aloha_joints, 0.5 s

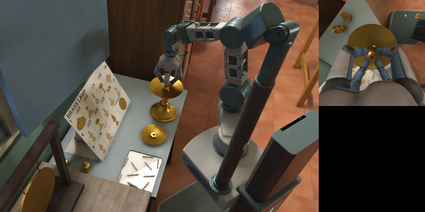R joints 38 -61 8 113 0 58 -114, 501 26 235, 0 0 -100, -72 69 0, 30, tips 0 -25 157, 25 0 157, 0 24 157, -23 0 158. Torso joints 570. Base. Camera -376 748 1217, 55 -43 -72, -56 -83 7
[0.671, -1.066, 0.143, 1.978, 0.003, 1.018, -1.989, 0.19, 0.000, -0.025, 0.157, 0.025, 0.000, 0.157, 0.000, 0.024, 0.157, -0.023, 0.000, 0.158, 0.570, 0.000, 0.000, 0.000]

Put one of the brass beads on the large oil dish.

[0.671, -1.065, 0.154, 1.982, -0.001, 1.006, -1.986, 0.09, 0.000, -0.017, 0.154, 0.012, 0.000, 0.151, 0.000, 0.012, 0.152, -0.010, 0.000, 0.152, 0.570, 0.000, 0.000, 0.000]
